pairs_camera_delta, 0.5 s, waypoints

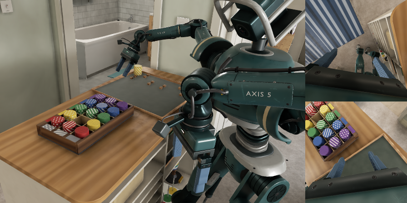R -165 -158 1359, -49 86 13, -53 -41 74, 72. L 80 154 594, -6 88 46, -31 -46 83, 110. Base. Camera 659, 6 -88 -46

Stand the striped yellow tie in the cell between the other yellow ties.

R: position x=+20 y=-64 z=+125 rotation rx=-1.6 ry=+28.9 rz=+15.1 | L: position x=+0 y=+0 z=+0 rotation rx=-0.1 ry=+0.0 rz=+0.0 | base forward=+0 left=+0 turn_left=+0.0
